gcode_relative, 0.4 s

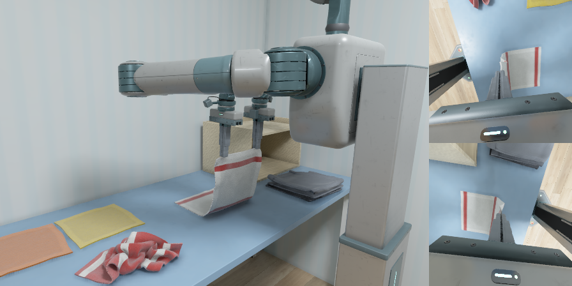R 414 -117 276, 4 0 -100, -100 0 -4, 3. L 413 87 277, 3 0 -100, 100 0 3, 2. Base. Camera -346 895 563, 69 -69 -22, -70 -71 1

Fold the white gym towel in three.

T1 G91 G1 X-28.0 Y0.4 Z-33.0 A0.3 B1.3 C-0.1 S2.2
T2 G91 G1 X-29.1 Y-0.6 Z-34.3 A0.3 B1.1 C0.2 S1.0
